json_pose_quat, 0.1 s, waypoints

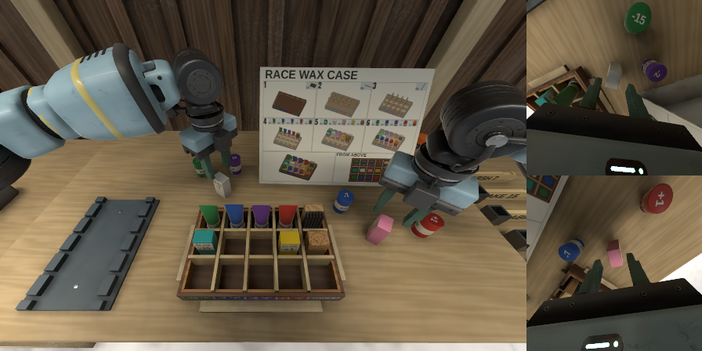R 416 -260 96, 1 0 -100, -59 -81 -1, 43. L 542 108 99, 0 0 -100, 80 -60 0, 43. Base. Head 0 47. Camera 215 0 423, 68 0 -73, 0 -100 0
{"right": {"position": [0.416, -0.260, 0.096], "rotation": [0.002, -0.951, 0.310, -0.004], "gripper": 0.043}, "left": {"position": [0.542, 0.108, 0.099], "rotation": [0.002, -0.894, -0.447, 0.000], "gripper": 0.043}, "base": [0.000, 0.000, 0.000], "head": [-0.002, 0.822]}

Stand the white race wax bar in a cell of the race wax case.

{"right": {"position": [0.416, -0.259, 0.097]}, "left": {"position": [0.541, 0.108, 0.083], "rotation": [0.002, -0.896, -0.443, -0.001]}, "base": [0.000, 0.001, 0.000], "head": [-0.007, 0.820]}
